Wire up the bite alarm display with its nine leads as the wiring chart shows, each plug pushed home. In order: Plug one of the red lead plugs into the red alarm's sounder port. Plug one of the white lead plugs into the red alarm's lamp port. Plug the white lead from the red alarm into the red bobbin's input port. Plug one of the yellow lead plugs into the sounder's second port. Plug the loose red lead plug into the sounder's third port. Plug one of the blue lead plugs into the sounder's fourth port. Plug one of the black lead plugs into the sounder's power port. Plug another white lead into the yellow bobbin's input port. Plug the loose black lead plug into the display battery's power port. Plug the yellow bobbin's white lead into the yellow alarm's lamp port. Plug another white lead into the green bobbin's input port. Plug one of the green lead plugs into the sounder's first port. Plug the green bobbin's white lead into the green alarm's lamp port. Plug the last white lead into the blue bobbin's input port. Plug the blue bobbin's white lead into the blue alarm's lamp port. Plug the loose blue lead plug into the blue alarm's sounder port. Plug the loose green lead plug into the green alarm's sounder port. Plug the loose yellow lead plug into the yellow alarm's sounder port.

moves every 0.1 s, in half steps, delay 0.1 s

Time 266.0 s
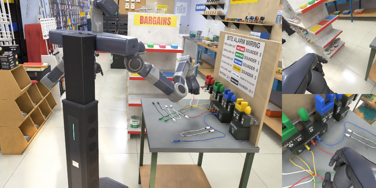C520 R597627630512583554540546421008t517530606i518564608m507543574r490540566l479539560e556606560 L422621681525597491466500406072t515512623i515394624m506456574r490460566l479461559e350617621

B493492513
hold
hold
hold
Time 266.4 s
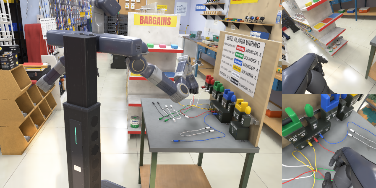C520 R595627632509583554544545423008t517530606i518564608m507543574r490540566l479539560e558606560 L418621674525597493471500404072t515512623i515394624m506456574r490460566l479461559e349617611

hold
hold
hold
hold
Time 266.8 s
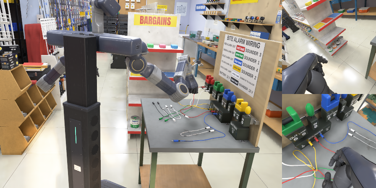C520 R595627633509584554544545423008t517530606i518564608m507543574r490540566l479539560e557606560 L417621675525597493471500404072t515512623i515394624m506456574r490460566l479461559e349617611

hold
hold
R493502501498496499500
R486506502499492497500
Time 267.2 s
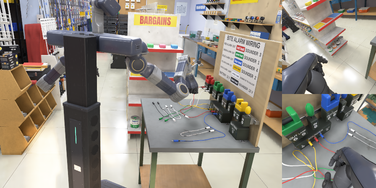C520 R595627633509584554544545423008t517530606i518564608m507543574r490540566l479539560e557606560 L417621675525597492471500404072t515512623i515394624m506456574r490460566l479461559e349617611

R475510506498486495500
R464514510494480493500
R458520514493474490500
R452524517493470490500
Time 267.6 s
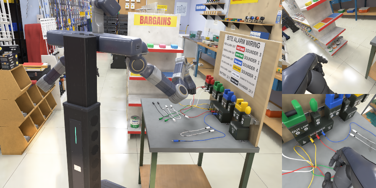C520 R591629634507584553552543426008t517530606i518564608m507543574r490540566l479539560e556608560 L417621675525597493471500404072t515512623i515394624m506456574r490460566l479461559e349617611

R449524516494468489500e491512491
R449524516494468489500e492510489
R450524517497468488500e491512491
R449524518497468488500
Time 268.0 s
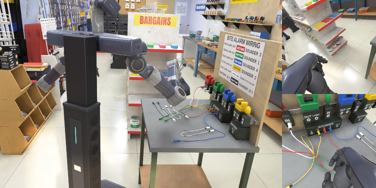C520 R579635638502587549573533440008t517530606i518564608m507543574r490540566l479539560e554611558 L417621675525597492471500404072t515512623i515394624m506456574r490460566l479461559e349617611

R450524517497468488500
R450524517499468488500
R450524517500468487500
R450524517500468487500e493508490
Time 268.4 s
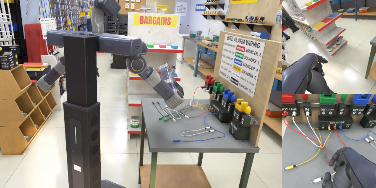C520 R569640642498588548587525457008t517530606i518564608m507543574r490540566l479539560e551615556 L417621675525597492471500404072t515512623i515394624m506456574r490460566l479461559e349617611

R448524518501468487500e496504489
R449524518501468487500e494506489
R450524517503468488500e493508488
R449524516503468488500e494506489
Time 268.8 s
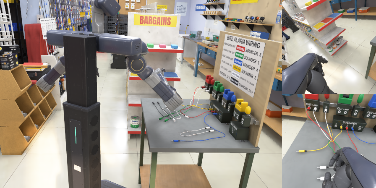C520 R556646647495588547598514483008t517530606i518564608m507543574r490540566l479539560e549616553 L417621675525597492471500404072t515512623i515394624m506456574r490460566l479461559e349617611

R445524518505468489500e494506493
R442524521505468489500e495506497
R440522520505472489500e495504506
R445518518504478491500e495504511
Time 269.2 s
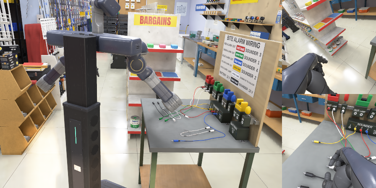C520 R544652651492587548600505508008t517530606i518564608m507543574r490540566l479539560e548618552 L417621675525597492471500404072t515512623i515394624m506456574r490460566l479461559e349617611

R458512514504484495500e495504511
R469506510503490499500
R483502503
hold
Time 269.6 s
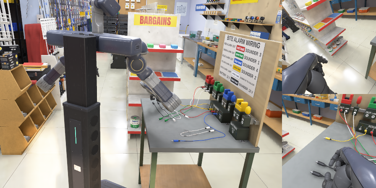C520 R534655655489587549598500521008t517530606i518564608m507543574r490540566l479539560e547619554 L417621675525597492471500404072t515512623i515394624m506456574r490460566l479461559e349617611

hold
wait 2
R504498497
hold
hold
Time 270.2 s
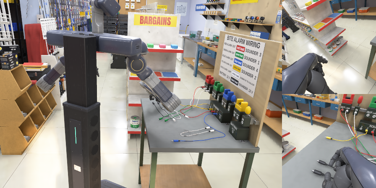C520 R534655655489587549598501521008t517530606i518564608m507543574r490540566l479539560e547619554 L417621675525597492471500404072t515512623i515394624m506456574r490460566l479461559e349617611

hold
R498504504493500497500
R497508512485500495500
R493512521478502496500
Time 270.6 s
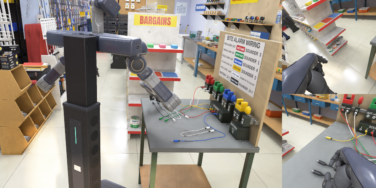C520 R534656656490589545598500521008t517530606i518564608m507543574r490540566l479539560e547619556 L417621675525597493471500404072t515512623i515394624m506456574r490460566l479461559e349617611

R491514524472504494500
R489516524472502494500
R491516520476502495500
R495522511486502498500
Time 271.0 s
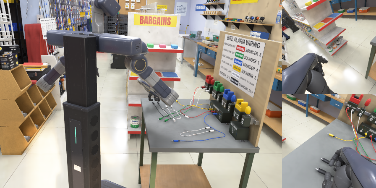C520 R532659660494596529598500520008t517530606i518564608m507543574r490540566l479539560e546617571 L417621675525597492471500404072t515512623i515394624m506456574r490460566l479461559e349617611

R499526502e496498514
R499524497504500500500
R502520496511500501500
R502512496520500505500
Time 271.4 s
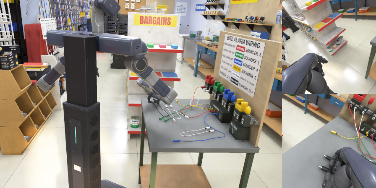C520 R532665662495597525598500519008t517530606i518564608m507543574r490540566l479539560e545616575 L417621675525597492471500404072t515512623i515394624m506456574r490460566l479461559e349617611

R500506496526500506500
R500504496524500505500i500501500
R502502496520500505500
hold
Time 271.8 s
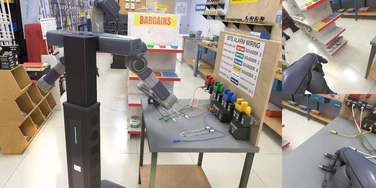C520 R532666662492591541598500519008t518530606i518563608m507543574r490540566l479539560e544620566 L417621675525597492471500404072t515512623i515394624m506456574r490460566l479461559e349617611

R498498499
hold
hold
hold
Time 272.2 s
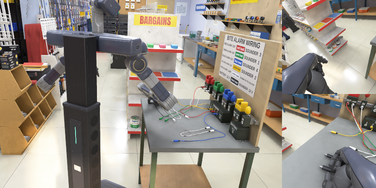C520 R532666662491590543598500519008t517530606i518564608m507543574r490540566l479539560e543621564 L417621675525597492471500404072t515512623i515394624m506456574r490460566l479461559e349617611

R504502497508496502500
R505506498514492502500
R502504496510494502500
Re504496495
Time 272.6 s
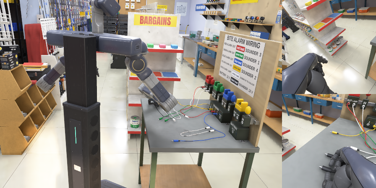C520 R532667662489587548598500522008t518531606i518564608m507543574r490540566l479539560e543622560 L417621675525597492471500404072t515512623i515394624m506456574r490460566l479461559e349617611

hold
hold
R501500498
Rt500505500i500495500
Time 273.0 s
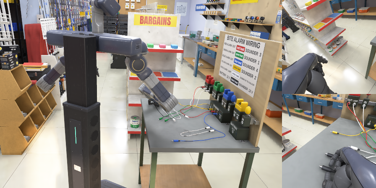C520 R532667662488587549597500523008t518531606i518564608m507543574r490540566l479539560e544621560 L417621675525597492471500404072t515512623i515394624m506456574r490460566l479461559e349617611

hold
hold
Ri501495500
Rt500497500i500499500
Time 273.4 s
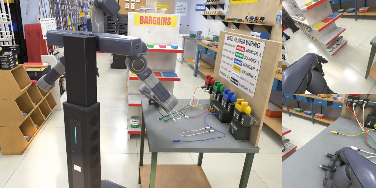C520 R532667662488587549597500523002t518535606i518559608m507543574r490540566l479539560e544621559 L417621675525597492471500404072t515512623i515394624m506456574r490460566l479461559e349617611

Rt500499499i500498499m500500499r500500499l500500499
Rt500501498m500500497r500500497l501500497
Rt500501499
Rt500502500i500498500m500500497r500500497
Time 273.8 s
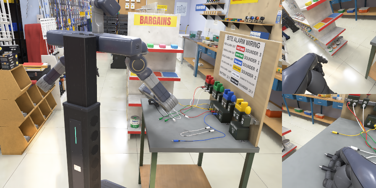C520 R532667662488587548597500523002t518534605i518558607m507543572r490540564l479539558e544621559 L417621675525597492471500404072t515512623i515394624m506456574r490460566l479461559e349617611

Rt500501500i500498499m500500497r500501498l500501498
R499496497r500501498
R501490498t500502499i500498499
R500482500
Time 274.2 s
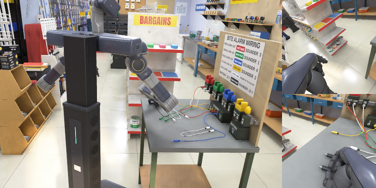C520 R532667662488587548597500523002t518534606i518557607m507543569r490541562l479540556e544621559 L417621675525597492471500404072t515512623i515394624m506456574r490460566l479461559e349617611

R500476500
R501470498
R501466498
R499474497e510492507
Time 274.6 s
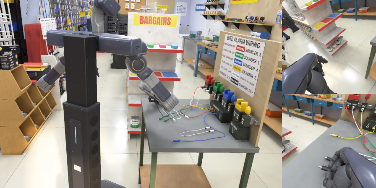C520 R532661662488587549597500523001t518534606i518557607m507543568r490541561l479540555e545621560 L417621675525597492471500404072t515512623i515394624m506456574r490460566l479461559e349617611

R499488497
hold
hold
R508492493500502500500t500504499i501495498
